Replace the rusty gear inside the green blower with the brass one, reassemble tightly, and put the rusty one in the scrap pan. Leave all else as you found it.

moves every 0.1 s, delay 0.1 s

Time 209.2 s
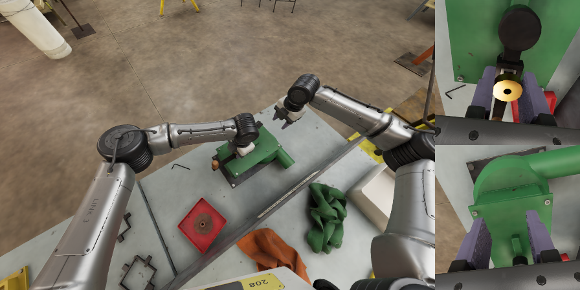C565 R566631340500600500556500417044e625584283 L519641309500600499555500417029e442585285

hold
hold
L500501500
L500502500
L500503500
L500502500500500500511
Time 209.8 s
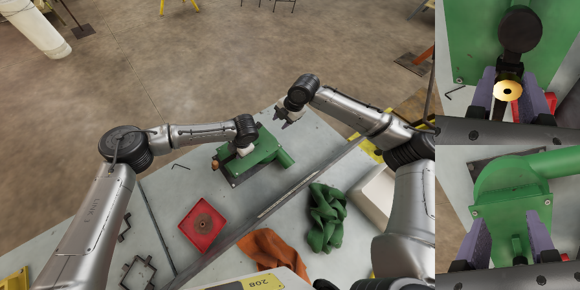C565 R566631340500600500556500417044e625584283 L519642309500600500555500417029e442585285

hold
hold
hold
hold
hold
L499500500e499495501
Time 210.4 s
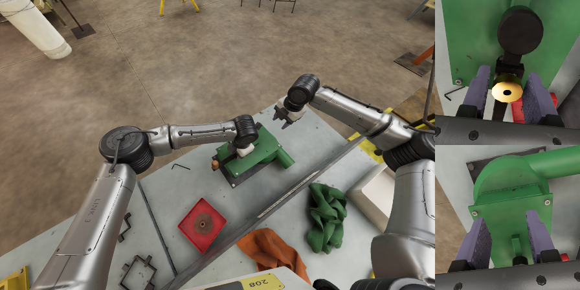C565 R566631340500600500556500417044e625584283 L519643308500600500555500417040e442586285

L492499495e490496500
L486498491e483498499
L491499489e488500499
L501500492
L512500500
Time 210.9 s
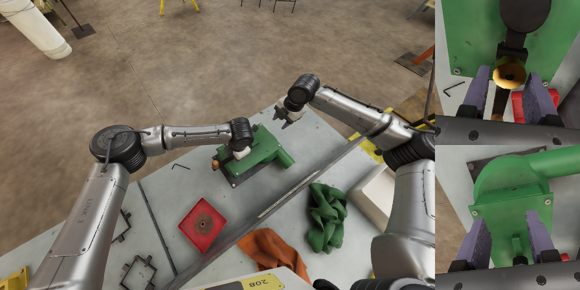C565 R566631340500600500556500417044e625583283 L516642305500600500555500417040e438584285

L518500507
L523500510
L520500511
L510500513
L498500513
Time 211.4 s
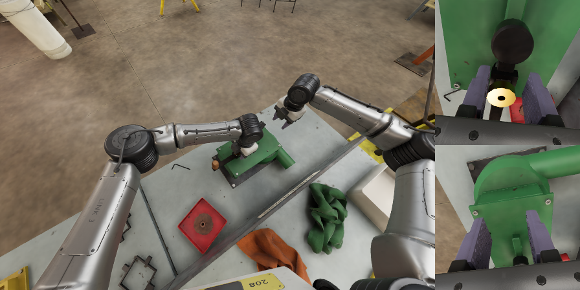C565 R566631340500600500556500417044e625584283 L523642310499600500555500417040e445585286

L487500506
L482500495
L479499491
L479499490
L490500487e489496500
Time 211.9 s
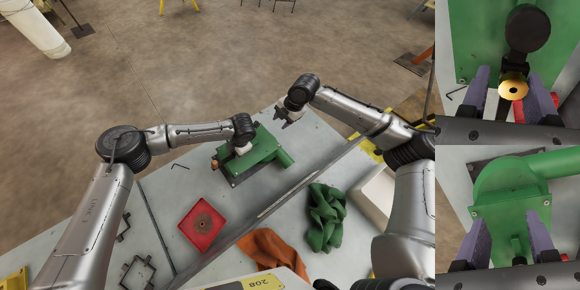C565 R566631340500600500556500417044e625583283 L517642309500600499555499417041e440585285

L501500487e498498500
L513500494e512500501
L519500505500500500500
L521500511
L521500511
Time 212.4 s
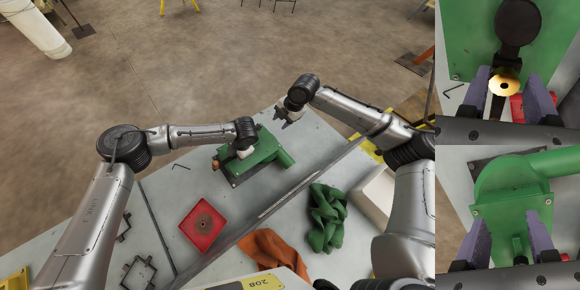C565 R566631340500600500556500417044e625584283 L520642307499600500556500417040e441584285

L510500513
L498500513
L486500506
L481500496
L478500490
